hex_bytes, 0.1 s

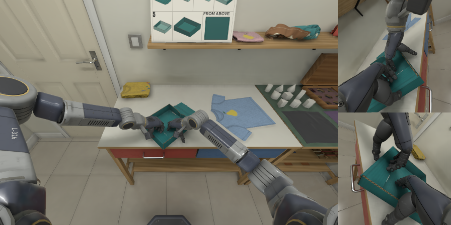R 38 627 435, 2 100 -2, -68 3 73, 96, tips 15 -13 123, 21 106 124, 4 107 125, -13 107 122, -28 104 102. L -68 589 415, 3 100 3, -74 4 -67, 32, tips 15 -25 124, 21 -72 124, 4 -72 123, -12 -67 121, -28 -69 109. Base. Head 0 46. Camera 1446, 0 72 70, 100 0 0

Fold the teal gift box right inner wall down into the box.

7FF8058038008008000008008008008008008007FF7F27FB8008008008008008007FD7F97E580B7FA7F5AB87FA87E8138007B28098007D28088007D18008007D1800800800800800800
